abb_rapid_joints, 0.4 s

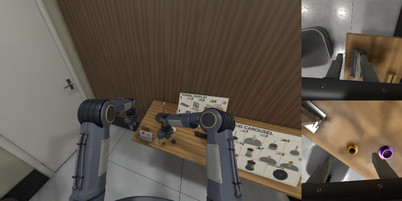R joints -11 57 8 84 -35 51 11, 523 -59 63, 0 0 -100, 49 -87 0, 80. L joints -19 47 -24 78 -4 58 79, 563 190 152, 0 0 -100, 96 -26 0, 34. Torso joints 594. Base. Camera 62 8 773, 81 7 -59, 9 -100 0
T_ROB_R: MoveAbsJ [-10.7,56.9,8.2,84.4,-35.2,50.5,11.3], vmax, fine, tool0;
T_ROB_R: g_MoveTo 79.7;
T_ROB_L: MoveAbsJ [-18.7,46.8,-23.6,77.8,-3.9,58.4,78.7], vmax, fine, tool0;
T_ROB_L: g_MoveTo 34.3;
Set_torso [593.7];
Set_base [0.0,0.0,0.0];

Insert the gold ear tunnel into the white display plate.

T_ROB_R: MoveAbsJ [-10.3,58.5,7.7,84.0,-35.6,49.2,11.3], vmax, fine, tool0;
T_ROB_R: g_MoveTo 47.7;
T_ROB_L: MoveAbsJ [-18.7,46.9,-23.6,77.7,-3.9,58.5,78.7], vmax, fine, tool0;
